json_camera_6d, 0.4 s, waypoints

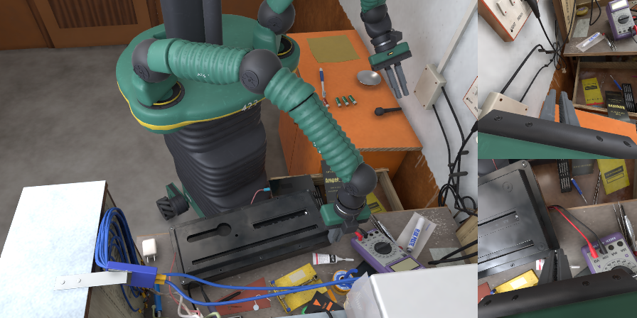R 257 210 976, 0 64 77, 98 -15 13, 4. L 510 -206 1132, 40 90 18, -90 36 23, 10. Base. Camera 942, 0 -63 -77
{"right": {"position": [0.257, 0.210, 0.976], "rotation": [-0.202, -0.756, 0.623, 0.979, -0.154, 0.130], "gripper": 0.004}, "left": {"position": [0.510, -0.206, 1.132], "rotation": [-0.145, 0.254, -0.956, -0.903, 0.360, 0.233], "gripper": 0.010}, "base": [0.000, 0.000, 0.000]}

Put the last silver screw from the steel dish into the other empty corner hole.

{"right": {"position": [0.258, 0.209, 0.976], "rotation": [-0.203, -0.754, 0.624, 0.979, -0.160, 0.126], "gripper": 0.019}, "left": {"position": [0.510, -0.207, 1.132], "rotation": [-0.145, 0.254, -0.956, -0.903, 0.360, 0.233], "gripper": 0.010}, "base": [0.000, 0.000, 0.000]}
